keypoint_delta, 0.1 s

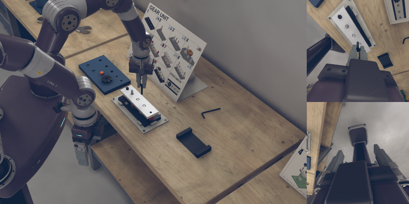R -185 920 782, 0 100 0, -25 0 -97, 94. L -45 1096 1281, -1 100 0, 99 1 -15, 11. Base. Camera 1256, 0 68 73, 100 0 0

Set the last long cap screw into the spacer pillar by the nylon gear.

R500500500500500500500500500 L521508460491500502513500493 B500500500
